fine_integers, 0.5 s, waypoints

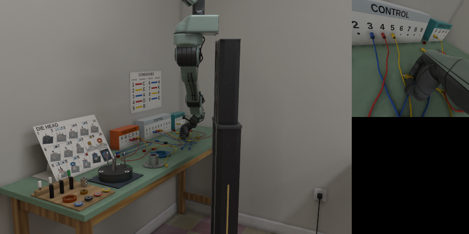R 104 -709 -1, 33 9 -94, 26 -97 0, 0, tips 22 41 128, 25 67 130, 8 52 80, -14 49 72. Base. Camera 132 1633 586, 1 -98 -18, -100 -1 0
10367,-70948,-142,-30216,-3975,-5250,0,2224,4105,12834,2463,6715,13018,828,5246,8014,-1361,4899,7152,0,0,0

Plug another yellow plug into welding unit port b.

11626,-70452,3666,-30073,-3155,-6891,15,2328,4975,12448,2632,6003,12639,829,5347,7582,-1360,5003,6830,7,0,3
